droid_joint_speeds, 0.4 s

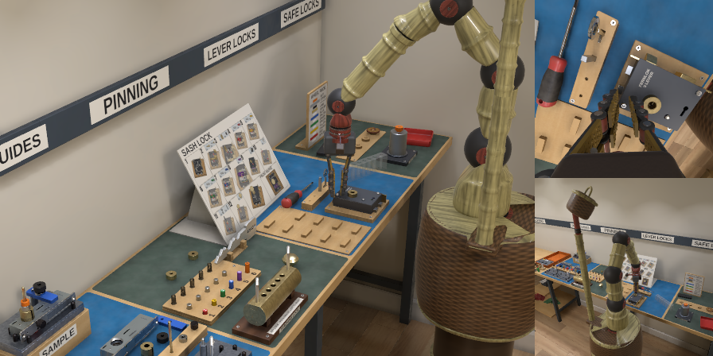R joints -10 -3 34 112 1 37 73, 447 79 67, 0 1 -100, -89 -45 0, 17. Torso joints 174. Base. Camera -401 2091 1137, 43 -79 -43, -88 -48 0

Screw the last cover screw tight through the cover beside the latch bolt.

[-0.02, 0.02, 0.00, -0.03, 0.01, 0.01, -2.20, 0.87, 0.000, 0.000, 0.000, 0.000]
